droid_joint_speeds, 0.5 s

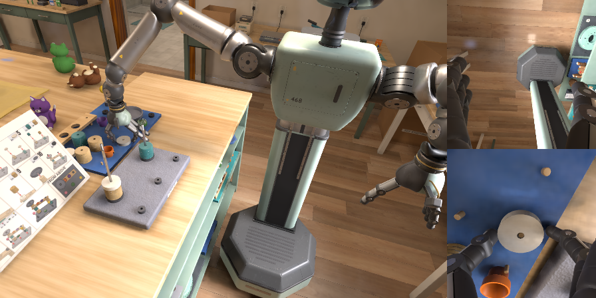R joints 14 115 -68 93 -35 22 -29, 210 -717 873, 1 1 -100, -42 91 0, 60, tips 0 -39 145, 23 100 132, 0 39 146, -23 101 131. L joints 142 48 -127 128 -74 29 -107, 415 250 1089, 0 0 -100, 0 -100 0, 126, tips 0 76 145, 23 -74 147, 0 -74 147, -23 -74 147. Torso joints 743. Base. Camera 987 -59 1611, -75 -21 -63, -31 95 7

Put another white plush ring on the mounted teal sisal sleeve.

[0.00, 0.00, 0.00, 0.00, 0.00, 0.00, 0.00, 0.71, 0.000, 0.014, -0.001, 0.000, -0.003, 0.002, 0.000, -0.015, -0.001, 0.000, -0.003, 0.002, 0.00, 0.00, 0.00, 0.00, 0.00, 0.00, 0.00, 0.00, 0.000, 0.000, 0.000, 0.000, 0.000, 0.000, 0.000, 0.000, 0.000, 0.000, 0.000, 0.000, 0.000, 0.000, 0.000, 0.000]
